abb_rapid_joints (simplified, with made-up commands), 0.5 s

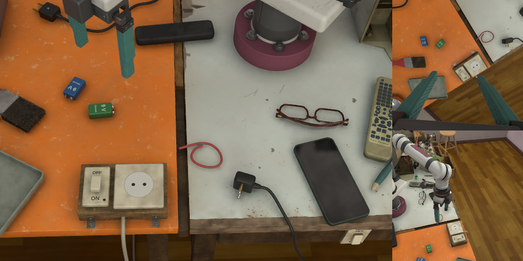R joints 9 22 83 -26 90 -35, 414 -63 272, 0 0 -100, 0 100 0, 80. Camera 762 354 874, -45 -32 -83, -62 78 3
MoveAbsJ [8.7,22.0,82.6,-26.5,89.8,-35.2], v10, fine, tool0;
g_MoveTo 80.0;

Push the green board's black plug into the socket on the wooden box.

MoveAbsJ [-1.0,15.4,101.7,-19.2,71.2,-24.7], v200, fine, tool0;
